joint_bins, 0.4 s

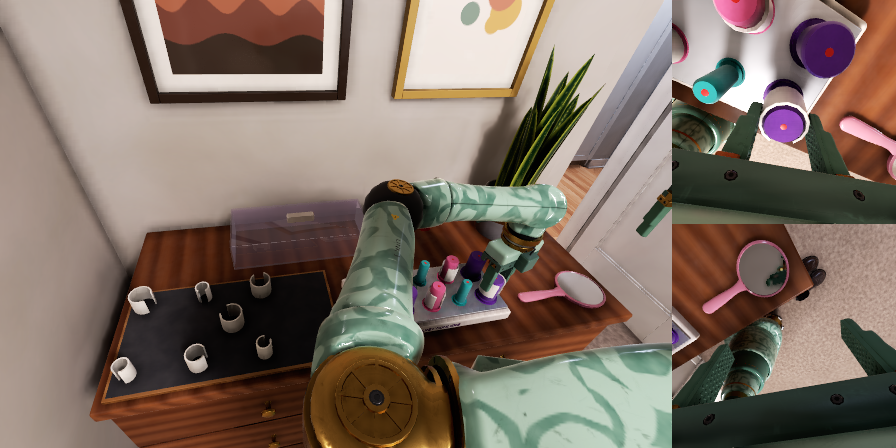R joints 100 55 -76 87 -141 139 160, 494 -355 250, 0 0 -100, 0 -100 0, 110. L joints 93 0 -96 75 122 -101 139, 463 -57 90, 0 0 -100, 54 -84 0, 44. Torso joints 389. Base. Camera -56 275 638, 77 4 -64, 10 -99 6

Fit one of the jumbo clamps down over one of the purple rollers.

128 128 128 128 128 128 128 255 122 127 126 125 121 133 125 80 128 128 128 128
